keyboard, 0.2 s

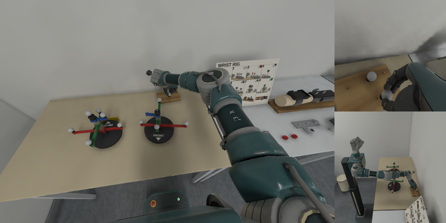R 13 564 601, 1 100 1, 69 -1 72, 16, tips 15 31 124, 23 62 125, 5 62 125, -10 41 57, -22 41 52. Base. Head -8 52. Camera 632, 0 79 61, 100 0 0

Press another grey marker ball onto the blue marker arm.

> a7 r45 s10 q1 x15 thumb 0 2 -1 index 0 -2 -1 middle 0 -1 -1
